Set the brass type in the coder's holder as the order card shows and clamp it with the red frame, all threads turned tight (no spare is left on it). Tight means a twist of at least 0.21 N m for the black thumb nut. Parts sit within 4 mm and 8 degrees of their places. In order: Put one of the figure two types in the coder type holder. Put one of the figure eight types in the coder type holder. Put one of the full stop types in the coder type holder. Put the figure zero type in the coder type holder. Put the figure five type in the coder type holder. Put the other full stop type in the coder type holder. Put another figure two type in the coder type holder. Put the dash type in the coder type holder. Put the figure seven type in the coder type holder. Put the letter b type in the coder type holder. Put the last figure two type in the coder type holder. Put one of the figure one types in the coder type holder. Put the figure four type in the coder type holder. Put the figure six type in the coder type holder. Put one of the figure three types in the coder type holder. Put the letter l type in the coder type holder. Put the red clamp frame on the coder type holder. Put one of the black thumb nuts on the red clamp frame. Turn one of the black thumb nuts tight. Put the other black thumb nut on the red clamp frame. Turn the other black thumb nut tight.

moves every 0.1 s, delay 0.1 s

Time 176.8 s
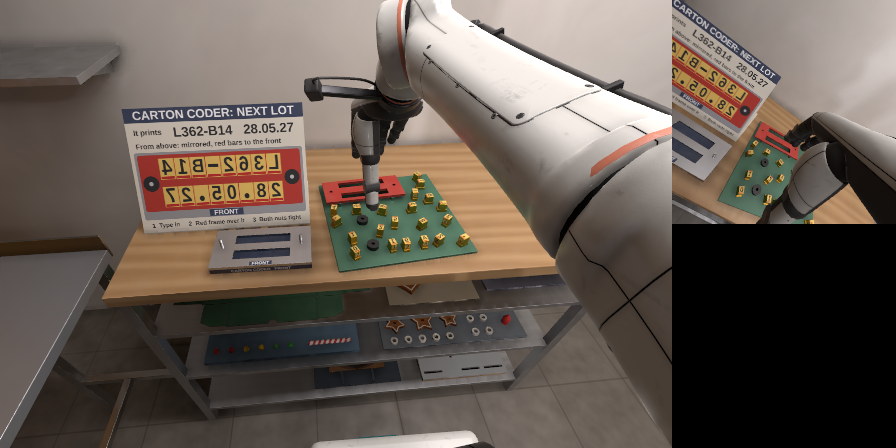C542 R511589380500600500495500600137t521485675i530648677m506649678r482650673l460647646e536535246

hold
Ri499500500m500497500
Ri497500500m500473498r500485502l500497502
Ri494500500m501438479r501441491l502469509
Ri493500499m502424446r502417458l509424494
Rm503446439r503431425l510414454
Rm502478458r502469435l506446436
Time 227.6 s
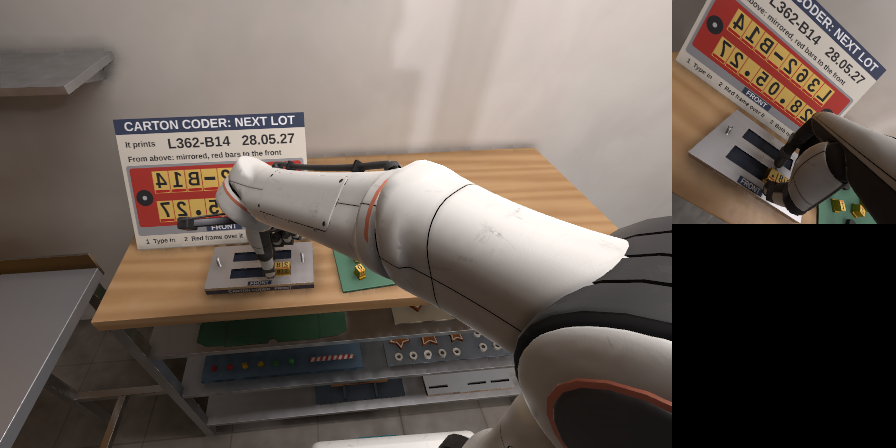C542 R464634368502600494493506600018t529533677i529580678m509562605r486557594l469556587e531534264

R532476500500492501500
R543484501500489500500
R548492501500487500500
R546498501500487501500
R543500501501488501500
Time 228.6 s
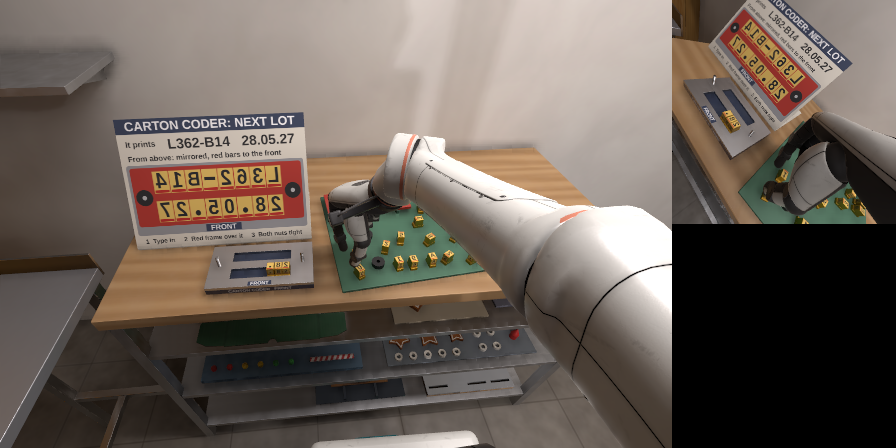C542 R506628369501600497454503589017t529533677i529580678m509562605r486557594l469556587e535535245

R514504500500496499500
hold
hold
hold
hold
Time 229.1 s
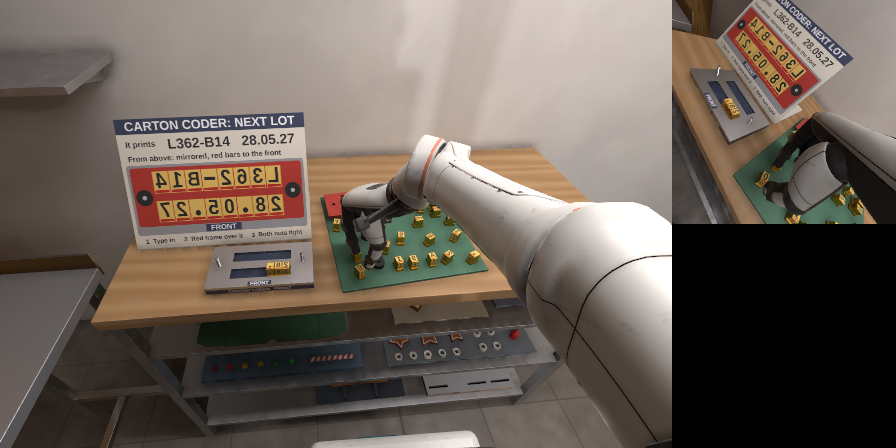C542 R511630369502600497450504586017t529533677i529580678m509562605r486557594l469556587e533535246

hold
hold
R500501500
hold
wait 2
R499504498
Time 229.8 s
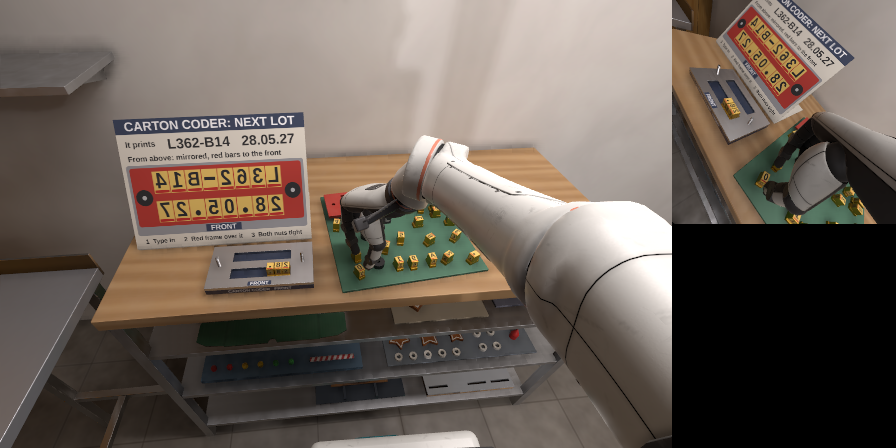C542 R511630369502600497450504587017t529533677i529580678m509562605r486557594l469556587e533535246

R498509497499500501500
R499514497
R500516498
R500514500
R499511501
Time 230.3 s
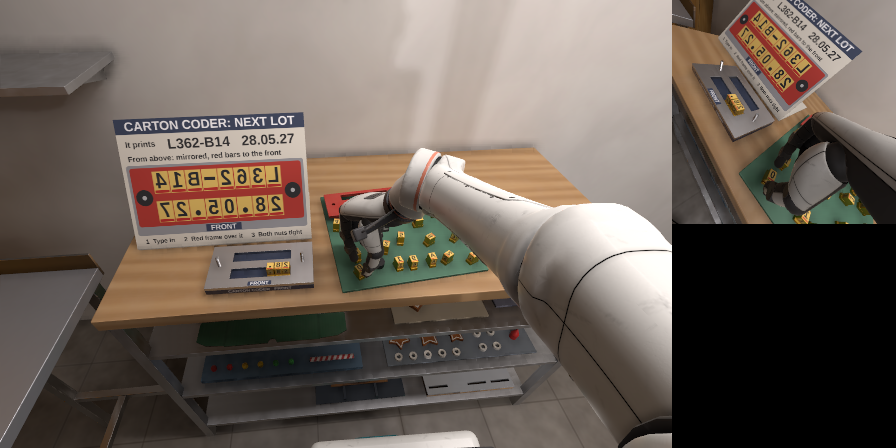C542 R510636368501600496450504586017t529533677i529580678m509562605r486557594l469556587e533535249

R500507501
hold
hold
hold
Rt500506500i500490497
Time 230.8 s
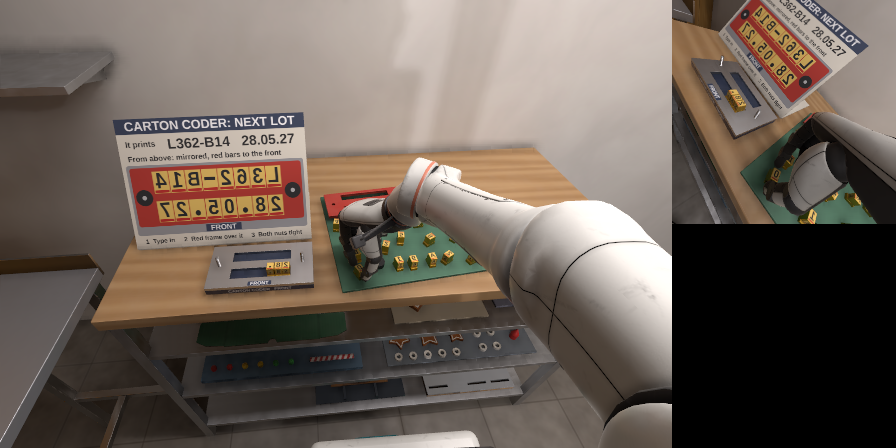C542 R510639369501600496450504586017t529533677i529580678m509562605r486557594l469556587e533534250

hold
hold
Rt499506499i499494497
Rt499508499i499493497
Rt499511498i499492496
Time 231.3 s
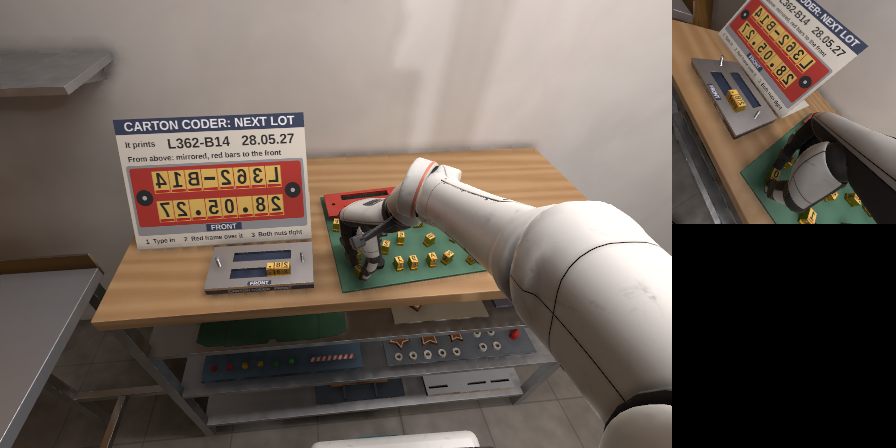C542 R510639369501600496450504586011t529536677i529573676m509562605r486557594l469556587e533534250

Rt500513498i500491496
Rt501513498i500489495
Rt503513498i500487494
hold
hold
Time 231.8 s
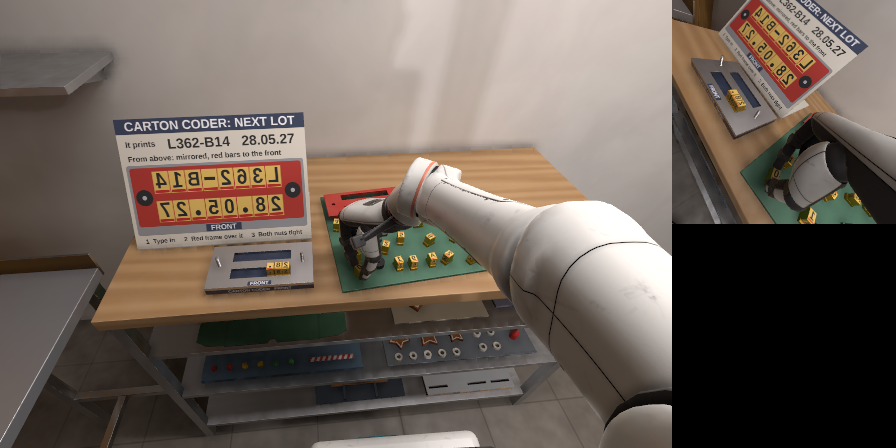C542 R510639369502600496450504586009t529537678i531573675m509562605r486557594l469556587e533534250

R500491499
R499480500
R492469500500502500500
R483465500499504499500
R469473501497507498500
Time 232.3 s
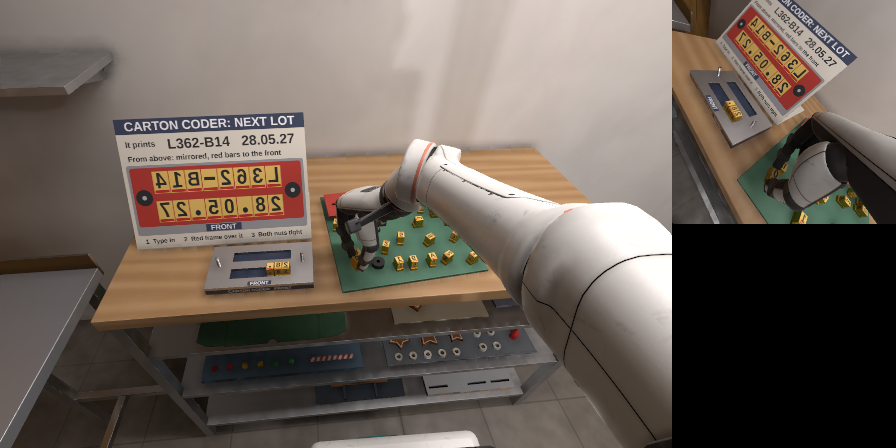C542 R507629369502600496452504588010t529537678i531572675m509562605r486557594l469556587e534535246

R457484501496510498500
R452494501496512498500
R451497501496513499500
R452500501496514500500
R453503501496514500500
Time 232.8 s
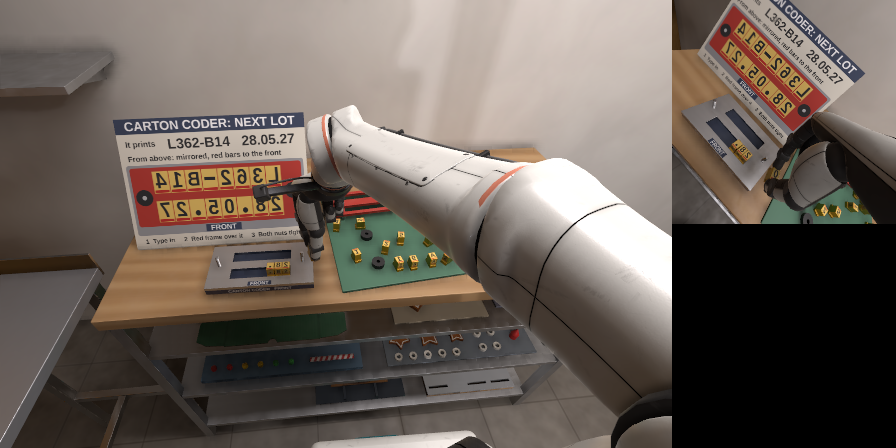C542 R480623369503599487475513596010t529537678i531572675m509562605r486557594l469556587e536534256

R453507500496512500500
R457510500496511500500
R466509500497509501500
R477507500498505501500
R489503500499502501500
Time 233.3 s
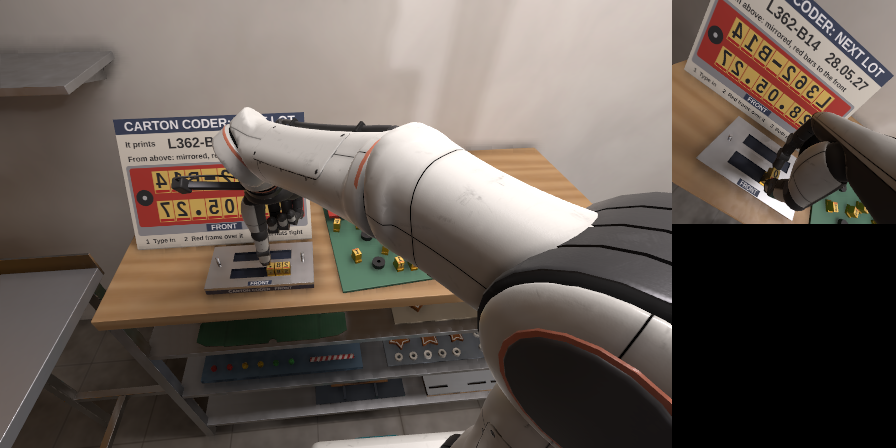C542 R459627369501598480493520598010t529537678i531572675m509562605r486557594l469556587e527534270

hold
hold
hold
hold
hold
hold
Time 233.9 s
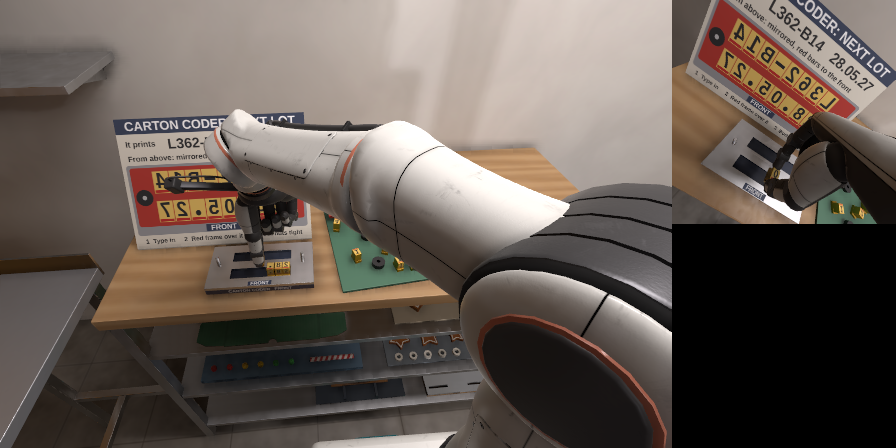C542 R459628369501598480493520598010t529537678i531572675m509562605r486557594l469556587e527534270

R502498500
hold
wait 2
R501503499498503498500
R501507499496505496500
R500512499496504497500
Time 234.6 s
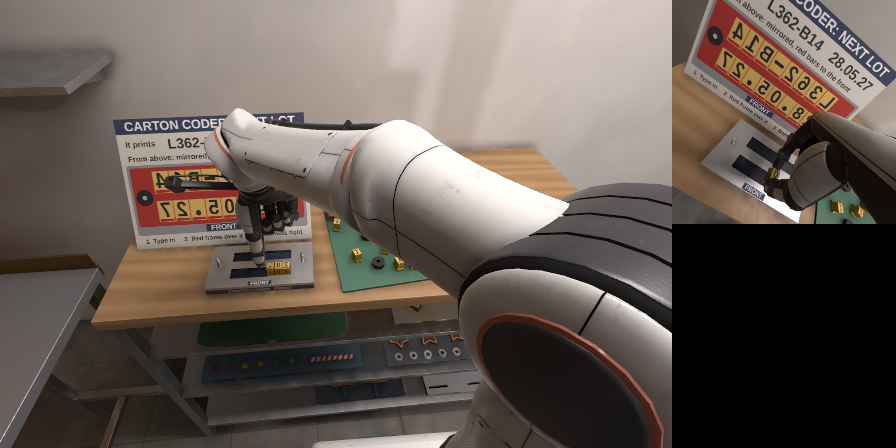C542 R459628369501598479495521598010t529537678i531572675m509562605r486557594l469556587e526534271

R500514499
R501513499
R502510499
R502505500
R501502501
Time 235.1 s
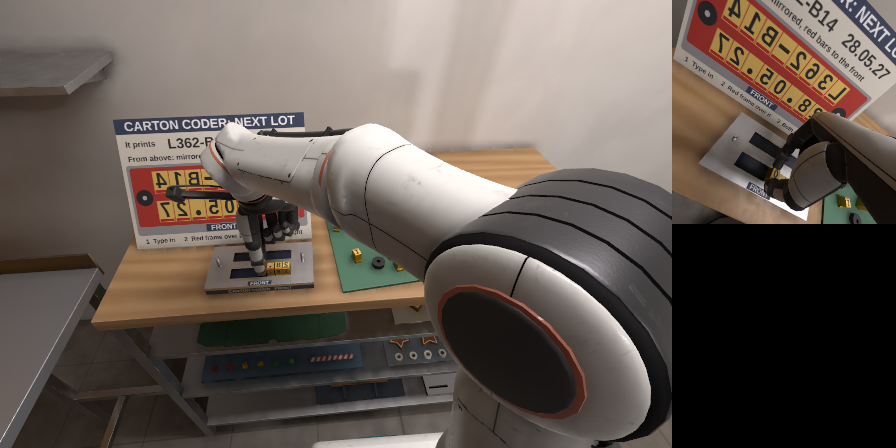C542 R459635369503597475499525597010t529537678i531572675m509562605r486557594l469556587e523535275

R501500502
R501499502501500500500
R501499500503500500500
R501500498504500500500
R502501497506500501500
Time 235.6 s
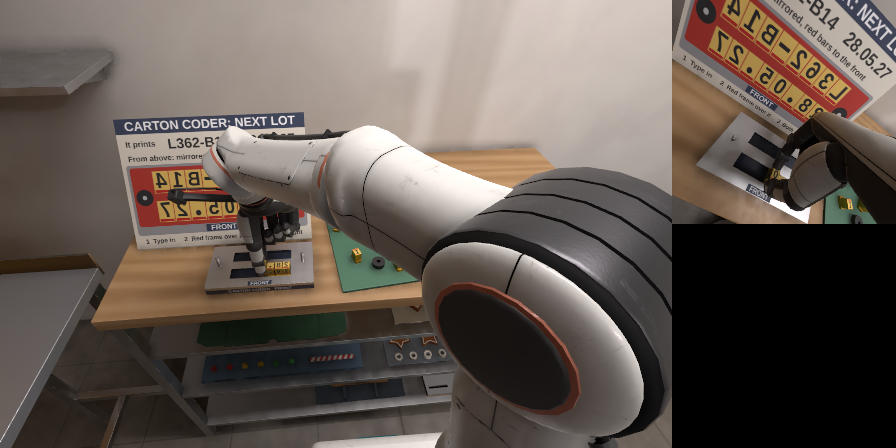C542 R459636369503597477499523597010t529536678i531572675m509562605r486557594l469556587e523535275

R502500496507500501500
R502499496506500500500
R502499497504500500500
hold
R501499499501500501500
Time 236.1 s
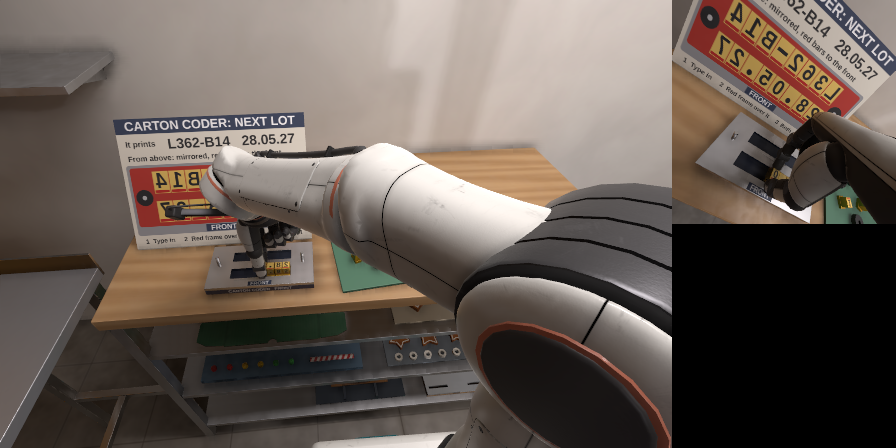C542 R459637368503599487499513599010t529536678i531572675m509562605r486557594l469556587e526534270

hold
R501499499500500500500
hold
Rt502491500i501509503
Rt504484499i501510502
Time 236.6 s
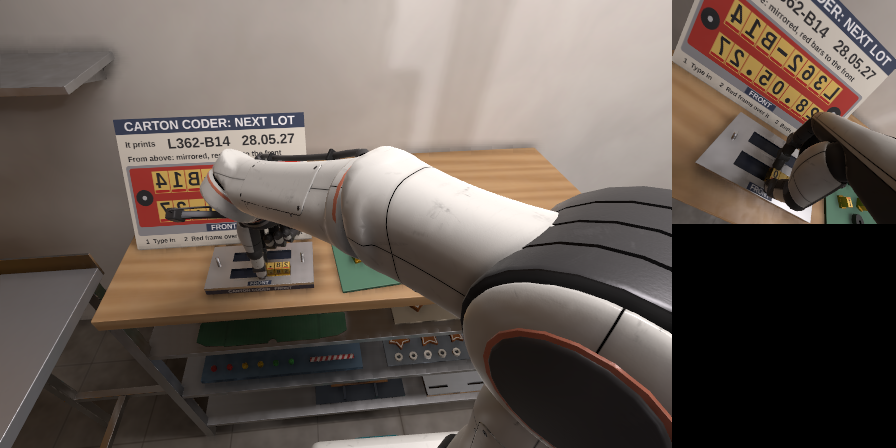C542 R459637368502599487499513599010t529536678i531572675m509562605r486557594l469556587e527534270

Rt505482498
Rt500494499i499505501
Rt497507500i498501501
Rt496511501i498499501
Rt497509500
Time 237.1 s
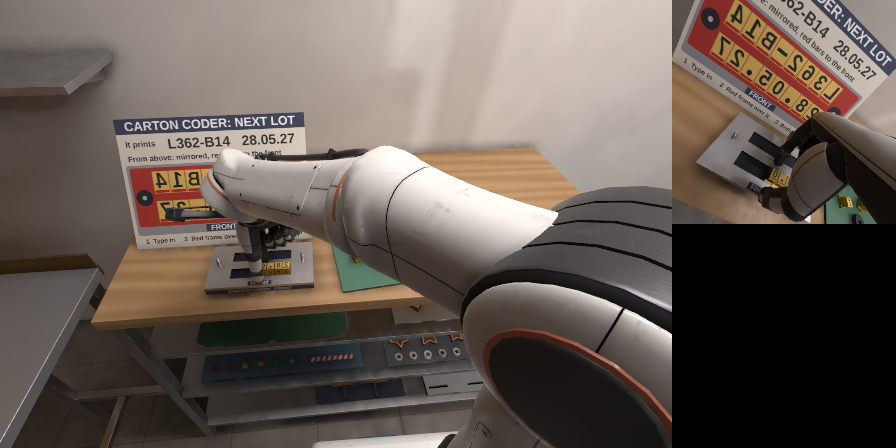C542 R459637368502599487499513599028t532523677i531583678m509562605r486557594l469556587e527534270

hold
Rt499503500
hold
Rt500501500
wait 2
R501488500
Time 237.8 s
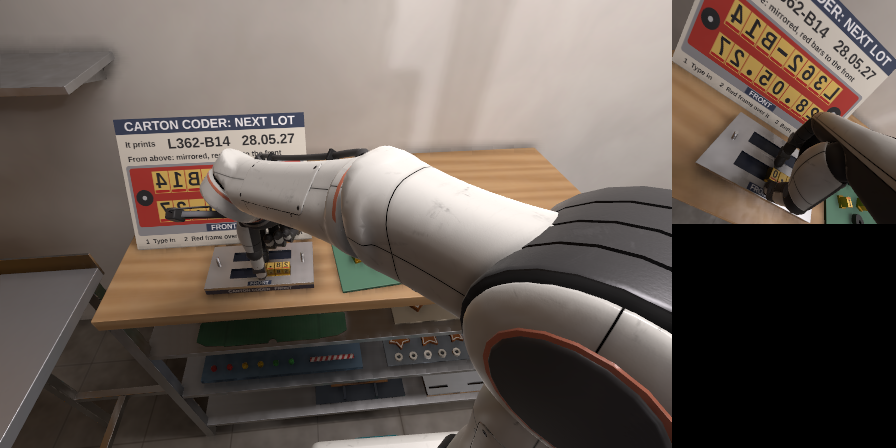C542 R459637368502599487499513599017t529533677i530581678m509562605r486557594l469556587e527534270

R502478500500501500500
R508476502501507500500
R514482503501514500500
R517489504500517500500
R518493505500518500500
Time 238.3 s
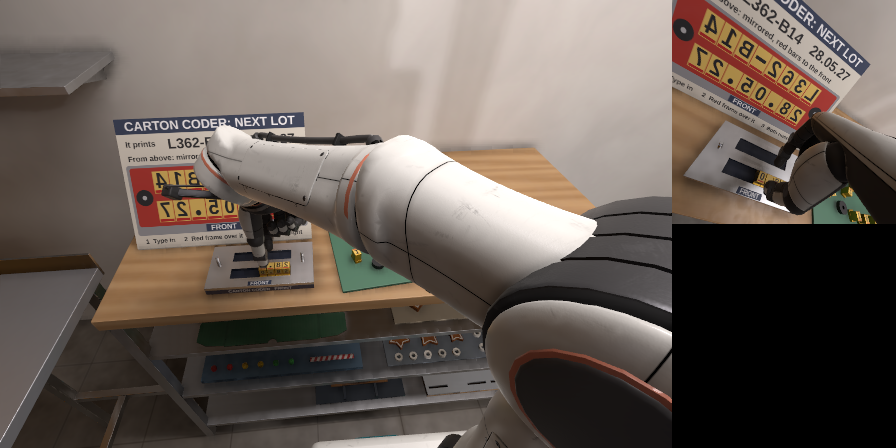C542 R464627369500599488516512598017t529533677i530581678m509562605r486557594l469556587e529534267

R519496505500519499500
R518497504500519499500
R517498504501519499500
R517498504501519499500
R517499504500519499500
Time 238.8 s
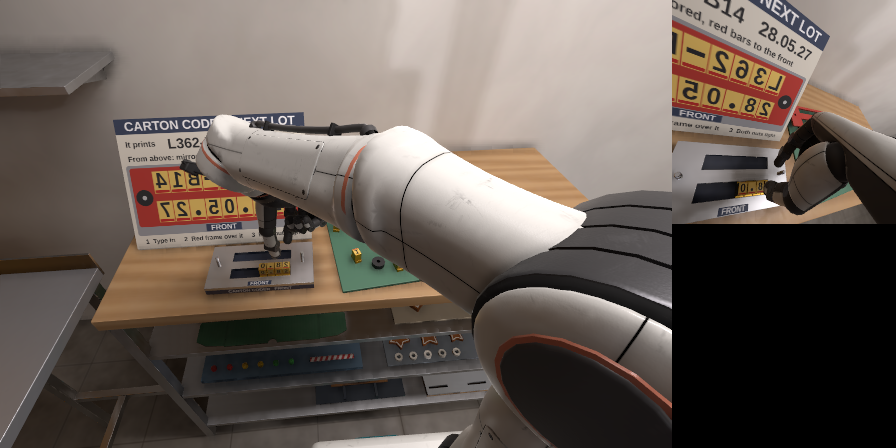C542 R472625372496599490547511588017t529533677i530581678m509562605r486557594l469556587e528534269

R516499504500519499500
R516499504500519499500
R516500503500519498500
R516500503500520498500
R515499504500519499500
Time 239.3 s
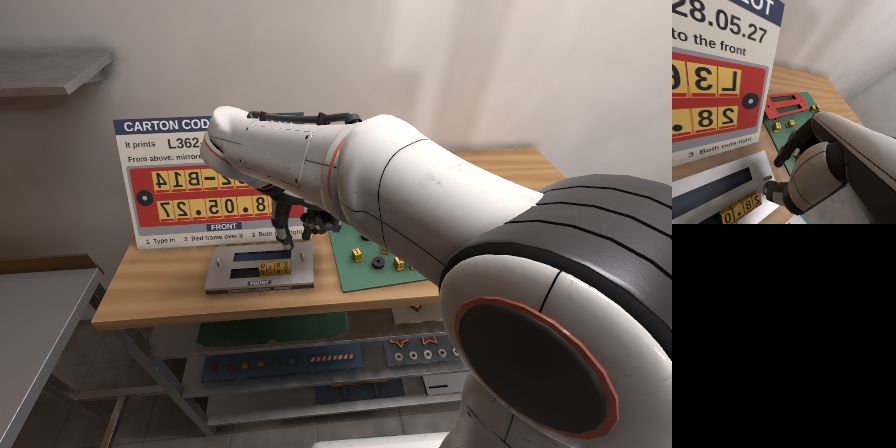C542 R481625374493599493578510562017t529533677i530581678m509562605r486557594l469556587e524535274

R515499504500518499500
R515500503500518499500
R515500503500519499500
R515499503500519499500
R514500503500519499500
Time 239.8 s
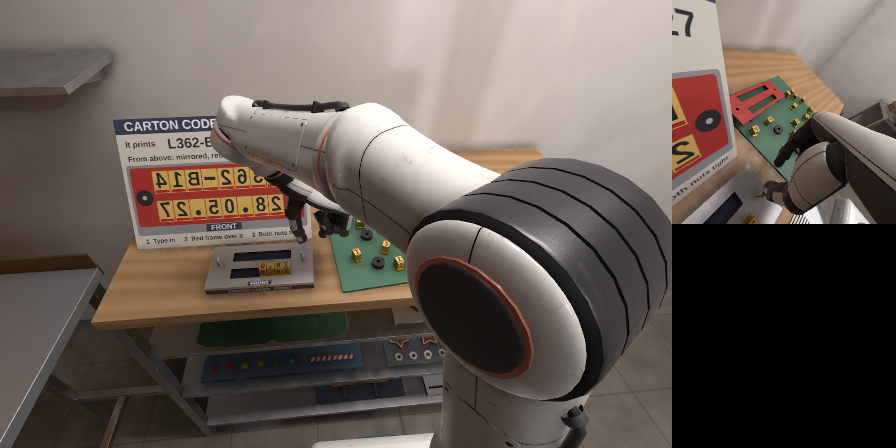C542 R489625376492600496595509530017t529533677i530581678m509562605r486557594l469556587e521536280

R514500503500519499500
R514500503500518499500
R513499503500518499500
R513500502500519499500
R513500502500518499500
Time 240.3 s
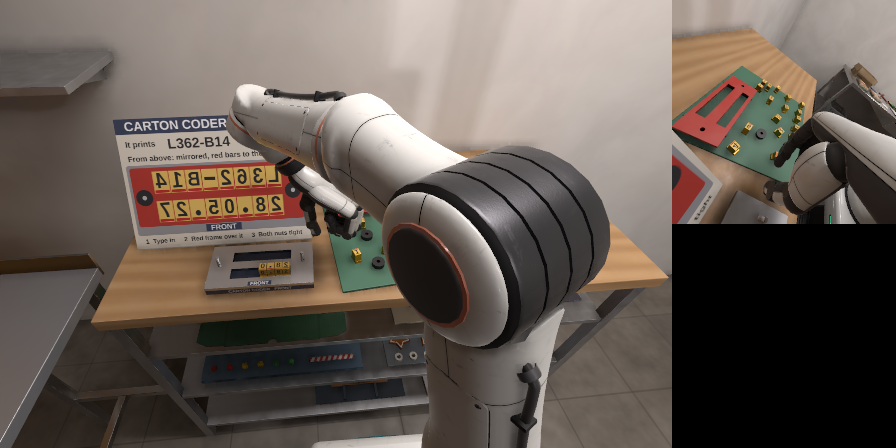C542 R495625378492600499600508498017t529533677i530581678m509562605r486557594l469556587e519538286

R514500503500518499500
R514500503500519499500
R513500503499519500500
R513500503499519500500
R514500502500518499500
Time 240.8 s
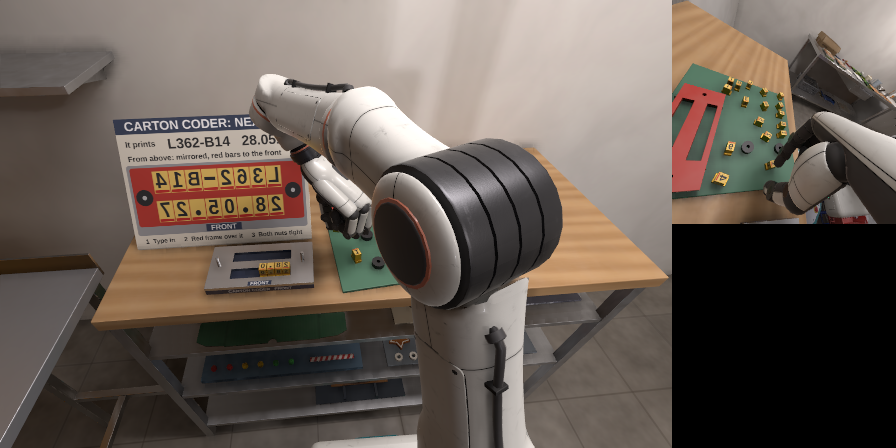C543 R503625380493600502591507459017t529533677i530581678m509562605r486557594l469556587e517541295

R515501502500519499500
R514501503500518500500
R514501504500518500500
R515501503499518499500
R516501503499519499500
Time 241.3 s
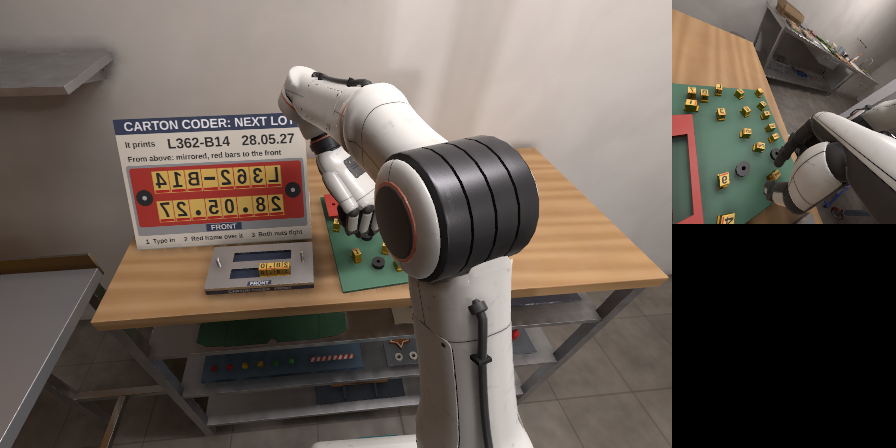C543 R511626382495600504570506429017t529533677i530581678m509562605r486557594l469556587e519545303

R515501503500519500500
R515501503500519500500
R516502503500519500500
R516502503499519499500
R516502503499518499500
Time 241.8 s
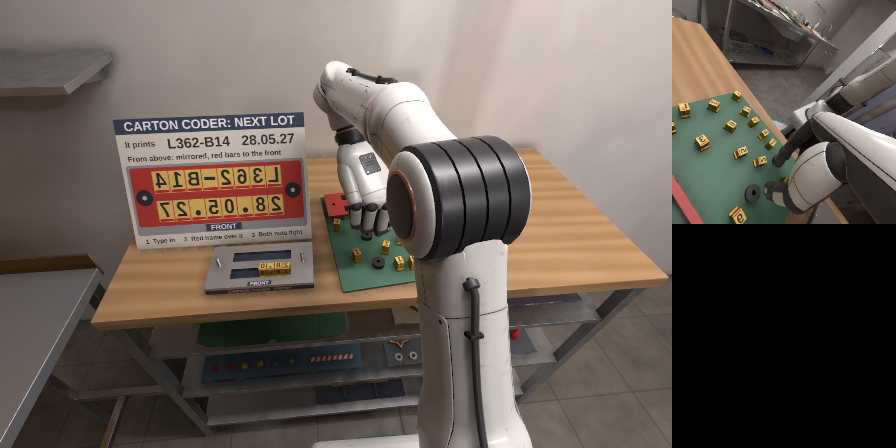C543 R518627384497600505543505410017t529533677i530581678m509562605r486557594l469556587e522547308

R516503504500518500500
R517502503500518500500
R517502503500519500500
R516503504500518500500
R516503504500518500500
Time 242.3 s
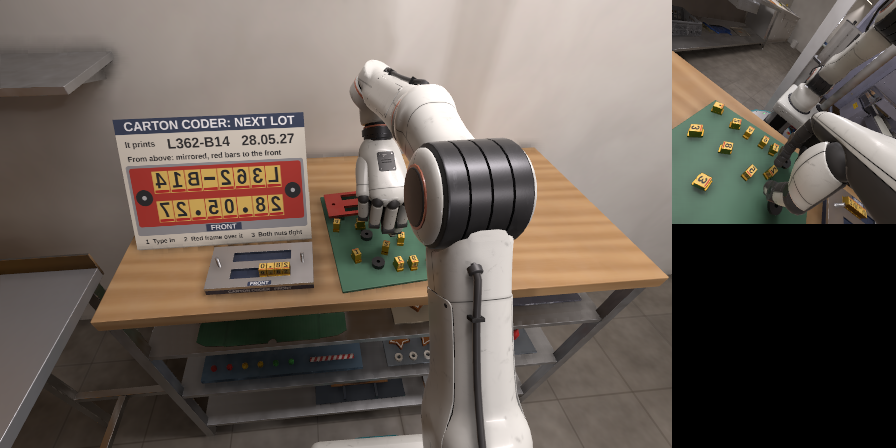C543 R527628386500600504509504400017t529533677i530581678m509562605r486557594l469556587e527550314

R513502503500514500500
R511501502500510500500
hold
R502500499
hold
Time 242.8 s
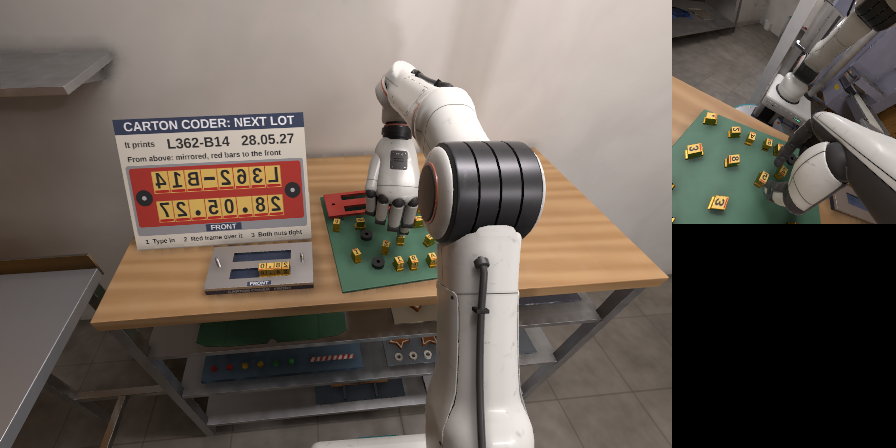C543 R532630387501600503489503401017t529533677i530581678m509562605r486557594l469556587e531552317

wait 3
R499499499
hold
hold
R500500499
hold
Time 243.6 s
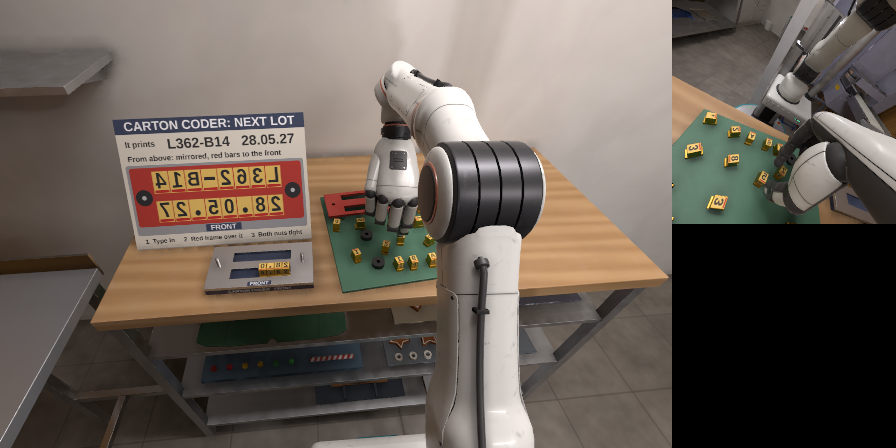C543 R532630387501600503490503401017t529533677i530581678m509562605r486557594l469556587e531552317

hold
R503504499501501500500
R505509499
R505513499
R503515499
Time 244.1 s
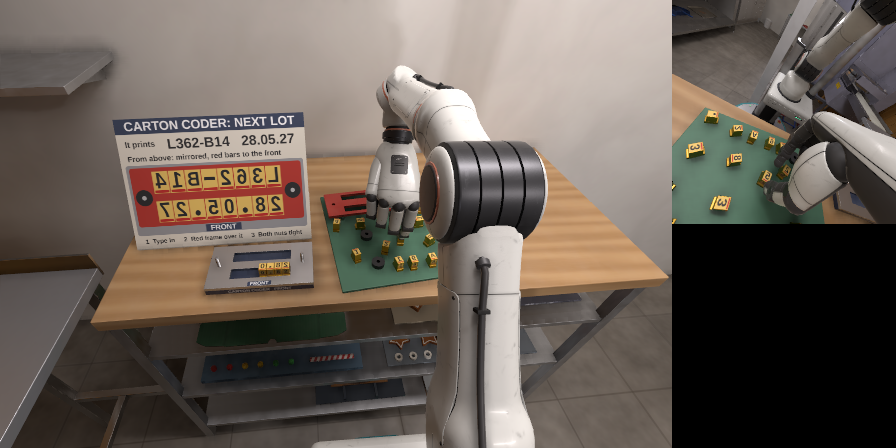C543 R533634387501600504489504401017t529533677i530581678m509562605r486557594l469556587e532552317

R502514498
R501511497
R500506498
hold
hold
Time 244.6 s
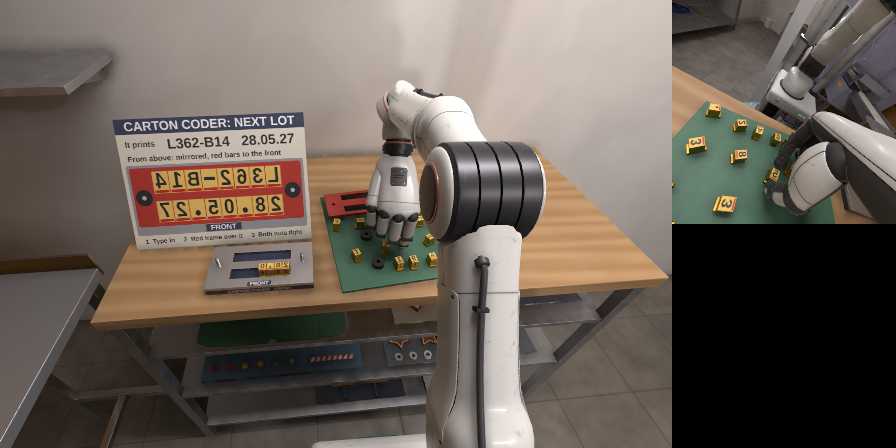C543 R533639387501600504489504401017t529533677i530581678m509562605r486557594l469556587e532553317

hold
hold
Rt500506500i499489496
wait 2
Rt500507499i500494497
Rt499509499i500491496
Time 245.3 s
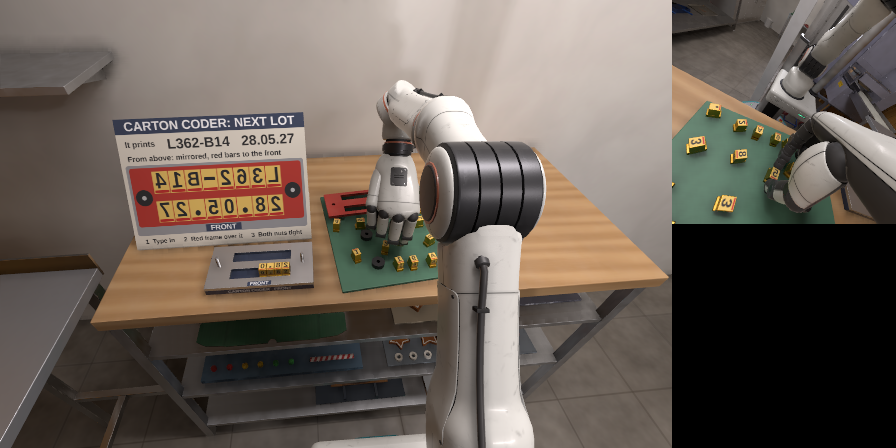C543 R533639387501600504489504401011t529536678i529574676m509562605r486557594l469556587e532553317

Rt499511498i499489495
Rt499513497i499488495
Rt501513497
Rt503512498
hold
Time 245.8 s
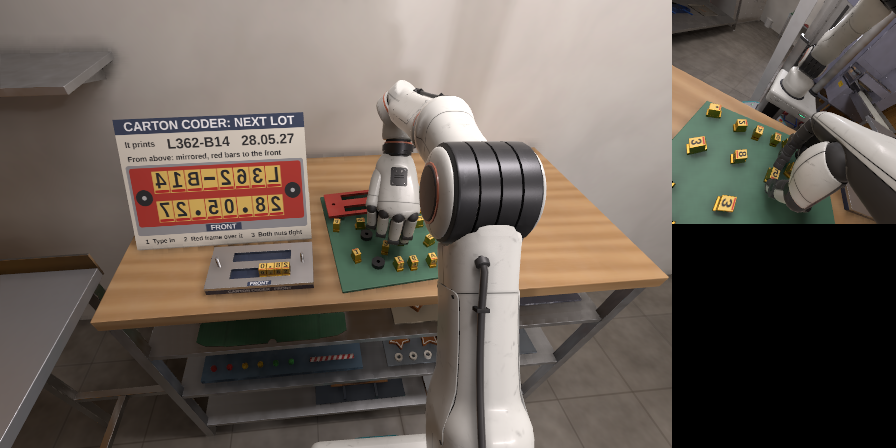C543 R533639387501600504489504401009t528537677i530573675m509562605r486557594l469556587e532553317

hold
R501489499
R500478499500499500500
R495471498501495500500
R489472496501489500500
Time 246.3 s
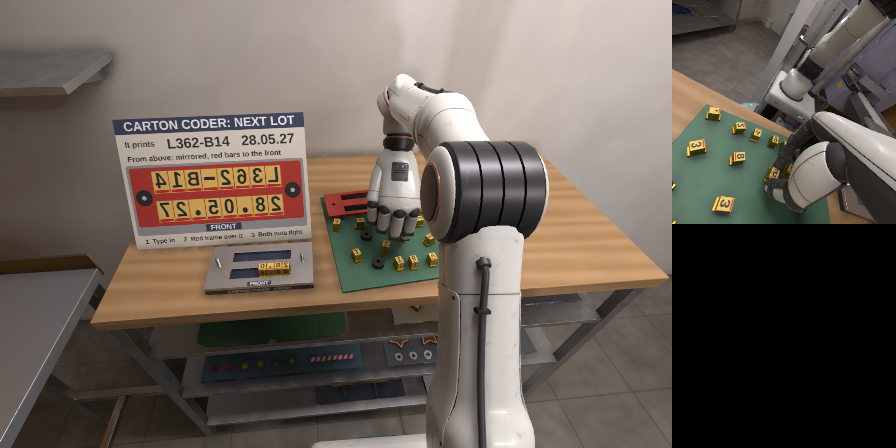C543 R533634387501600504489504401010t530536678i530572675m509562605r486557594l469556587e532552316

R485480495501485499500
R484489495500483499500
R483494495500482500500
R484496495501482500500
R484496494501481500500
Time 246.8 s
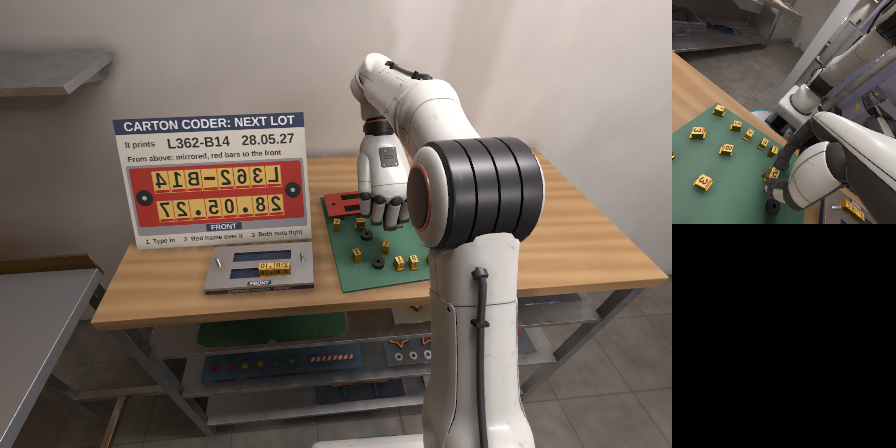C543 R526625385499600506517506402010t530536678i530572675m509562605r486557594l469556587e527549311

R484496494500482500500
R484497495500482500500
R485497495501482500500
R486497495501481501500
R486498495501481501500
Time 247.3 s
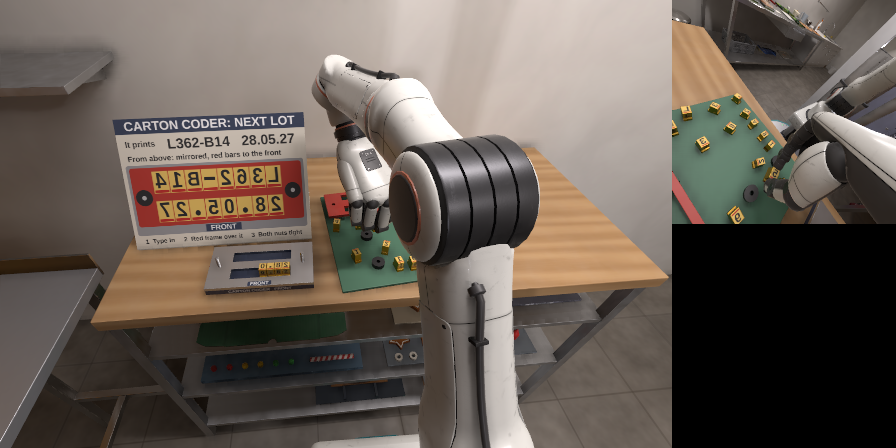C543 R517624383497600507551507414010t530536678i530572675m509562605r486557594l469556587e522545305

R486498496500482500500
R486497496500483500500
R486498495501482501500
R486498495501482501500
R487498495501482501500
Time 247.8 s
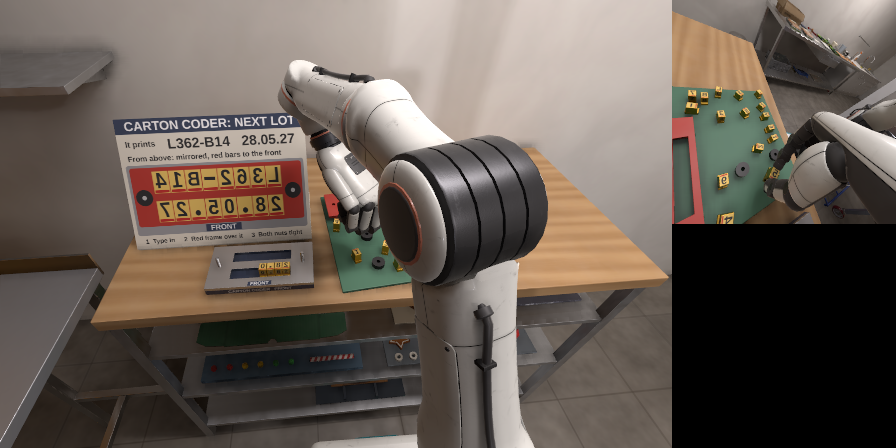C543 R508623381494600506578509438010t530536678i530572675m509562605r486557594l469556587e519543298

R488498496501482501500
R487498496501482501500
R488498496500482501500
R487498496500481501500
R488499496500482501500
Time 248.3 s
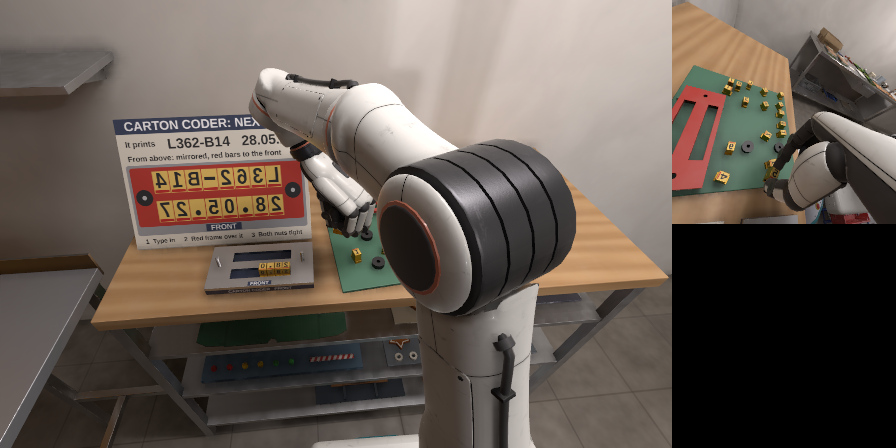C543 R500623379490599503594510469010t530536678i530572675m509562605r486557594l469556587e518540291

R488499496501482501500
R488499497501481501500
R488498496500482501500
R488499496500482502500
R488499497500482502500
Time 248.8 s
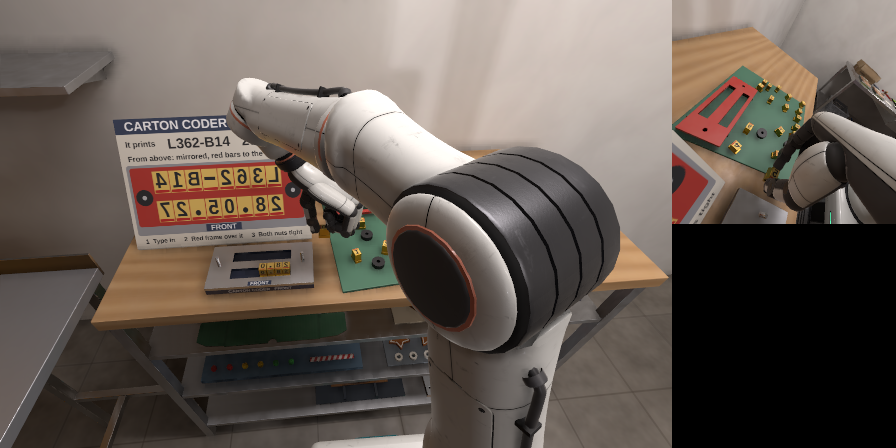C542 R493623377489599499599511504010t530536678i530572675m509562605r486557594l469556587e519537284

R488499496500481501500
R488499496501482501500
R488499496501482501500
R487500496500482502500
R486500497500482502500
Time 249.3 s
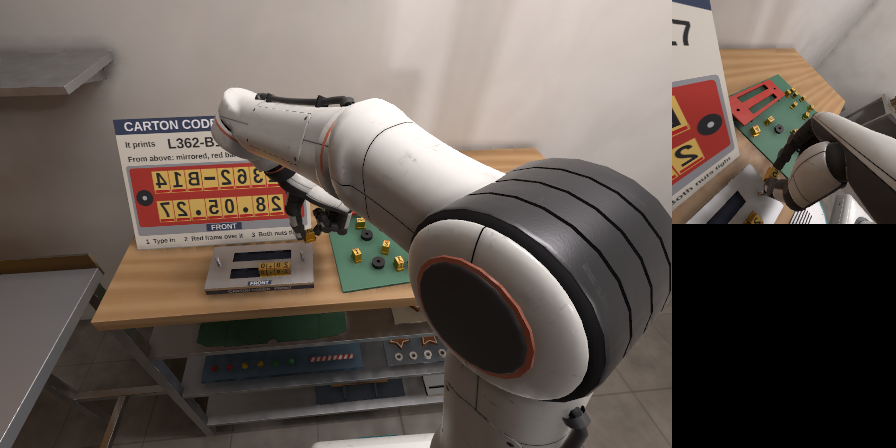C542 R486623376488599495591513538010t530536678i530572675m509562605r486557594l469556587e522536278

R487500497500482501500
R487500496500482501500
R486500496500481501500
R485500496500481502500
R486501496499482502500
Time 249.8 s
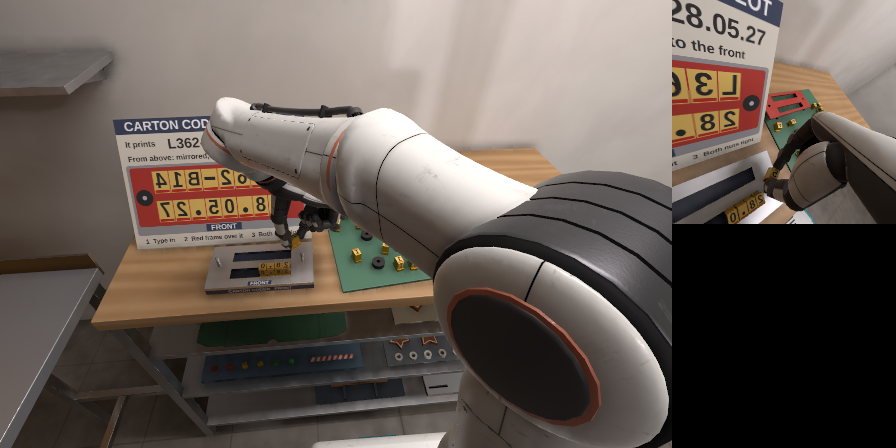C542 R477624374490599490572514568010t530536678i530572675m509562605r486557594l469556587e524535273

R486501496499482501500
R485501496500482501500
R485501496500482502500
R484501496499482502500
R484501496499482501500
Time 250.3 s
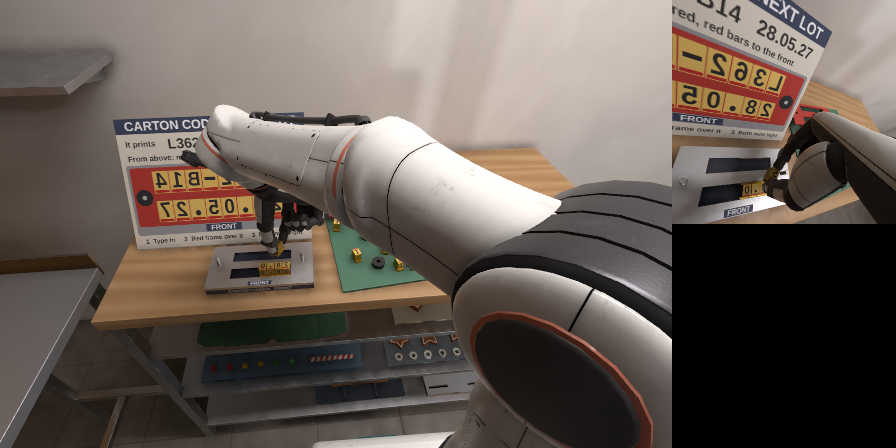C542 R468625372494599485540517590010t530536678i530572675m509562605r486557594l469556587e526534271

R484502496499482501500
R484503496499482502500
R484503496499482502500
R484502495500483501500
R487502496500487501500
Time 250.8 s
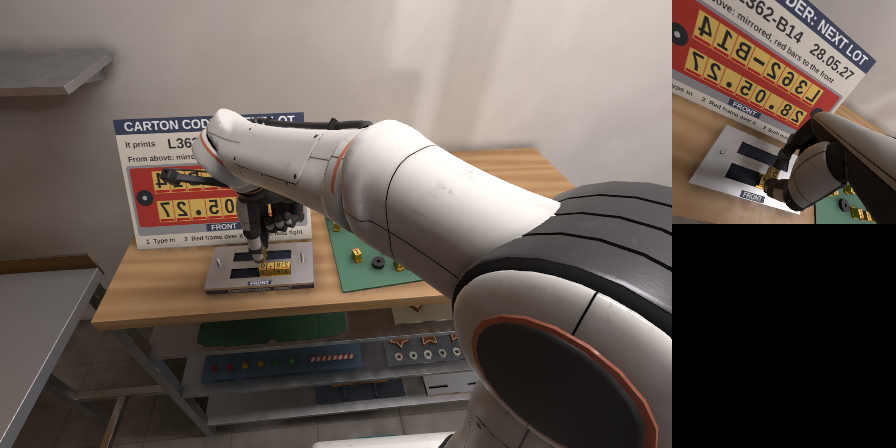C542 R458627370499598481506519598010t530536678i530572675m509562605r486557594l469556587e526534271

R491502497499491501500
R497500499499495501500
hold
hold
hold
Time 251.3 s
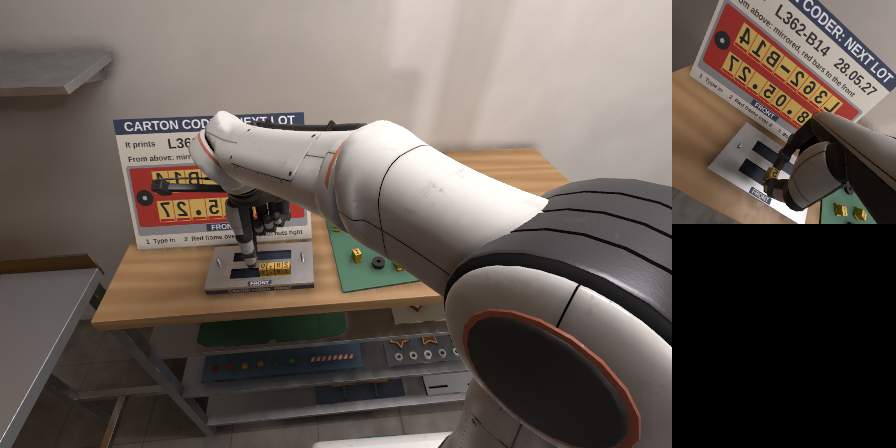C542 R455628369501598481494519598010t530536678i530572675m509562605r486557594l469556587e525534272

hold
hold
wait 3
R501504500498499500500
R501509500496499499500
R501514500
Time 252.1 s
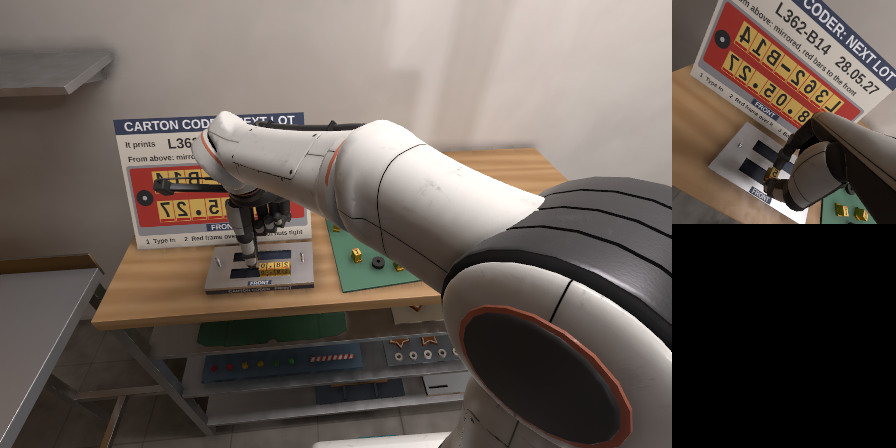C542 R455629369502598479493521597010t530536678i530572675m509562605r486557594l469556587e525534272

R501514499
R501513499
R501509499
R501505500
R501501501
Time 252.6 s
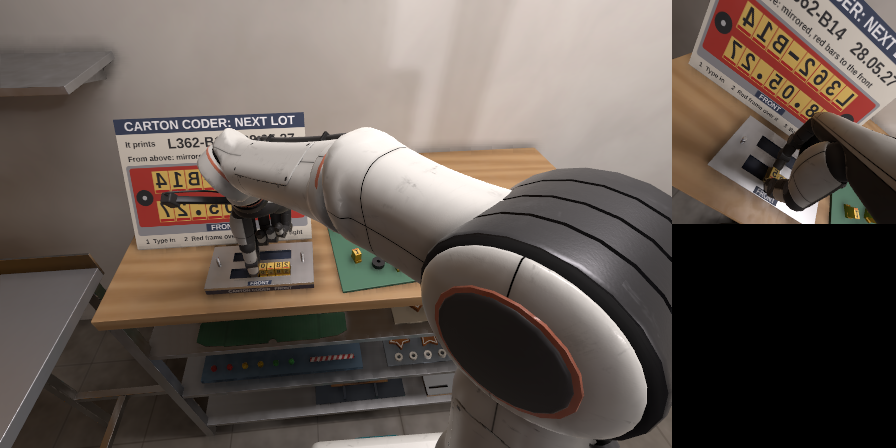C542 R455636369502597477493523597010t530536678i530572675m509562605r486557594l469556587e523535275

R501500501
R502500501
R503500501502500500500
R503500499504500500500
R503500497506500500500
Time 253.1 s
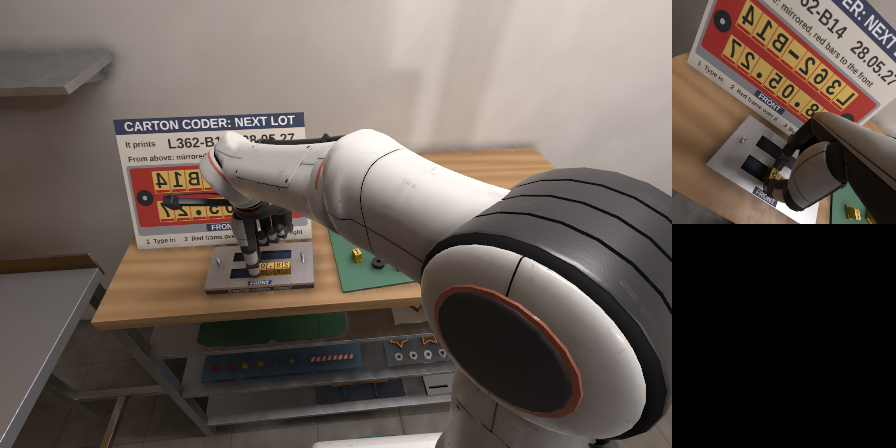C542 R455637369502598480493521598010t530535678i530571675m509562605r486557594l469556587e523535274

R503500496508500500500
R503499496507500501500
R502499496506500501500
R501499498
hold
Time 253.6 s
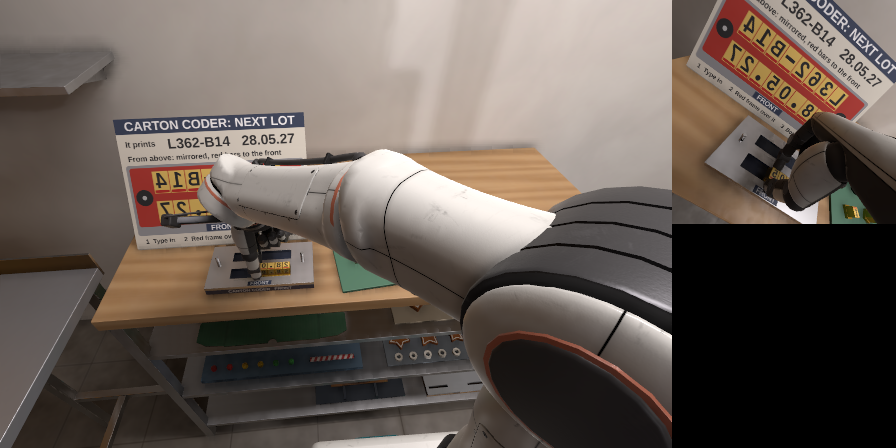C542 R456637368502600490493510599010t530536678i530571675m509562605r486557594l469556587e526534270

hold
Rt502491500i500510503
Rt503486499
Rt504482498i500509502
Rt500496499i500505501
